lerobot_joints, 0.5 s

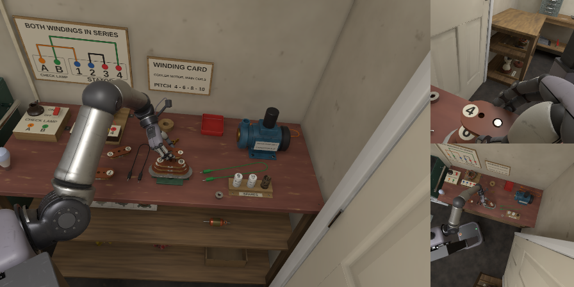R joints 145 34 -35 86 141 86 21, 234 -537 143, -36 -52 -78, -81 59 -2, 33, tips 13 16 104, 20 63 105, 5 60 105, -9 36 47. Torso joints 765. Base. Camera -387 -175 921, 53 -47 -71, -58 -81 12
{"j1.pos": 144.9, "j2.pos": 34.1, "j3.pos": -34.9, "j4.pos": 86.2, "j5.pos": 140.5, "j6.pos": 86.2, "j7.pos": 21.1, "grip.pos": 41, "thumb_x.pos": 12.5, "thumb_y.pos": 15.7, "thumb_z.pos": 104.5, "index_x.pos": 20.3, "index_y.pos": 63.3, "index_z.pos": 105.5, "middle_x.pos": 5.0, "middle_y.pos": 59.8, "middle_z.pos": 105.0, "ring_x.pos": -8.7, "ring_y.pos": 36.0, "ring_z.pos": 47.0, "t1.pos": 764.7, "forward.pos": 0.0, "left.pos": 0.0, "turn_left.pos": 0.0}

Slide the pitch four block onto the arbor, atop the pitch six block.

{"j1.pos": 143.5, "j2.pos": 33.4, "j3.pos": -34.3, "j4.pos": 88.7, "j5.pos": 140.1, "j6.pos": 82.4, "j7.pos": 25.5, "grip.pos": 22, "thumb_x.pos": 14.7, "thumb_y.pos": 31.7, "thumb_z.pos": 101.4, "index_x.pos": 18.3, "index_y.pos": 52.3, "index_z.pos": 103.5, "middle_x.pos": 5.0, "middle_y.pos": 55.8, "middle_z.pos": 103.8, "ring_x.pos": -8.6, "ring_y.pos": 35.6, "ring_z.pos": 47.1, "t1.pos": 764.7, "forward.pos": 0.0, "left.pos": 0.0, "turn_left.pos": 0.0}
